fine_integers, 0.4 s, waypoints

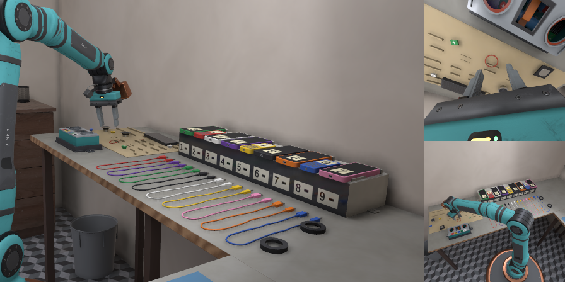R 391 575 79, 15 7 -99, -85 52 -9, 51. Camera 289 -1100 360, 29 94 -20, 96 -29 5
39098,57520,7915,-14638,25875,-189,5080

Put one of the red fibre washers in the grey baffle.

41305,58100,1650,-12741,26347,-16,5080
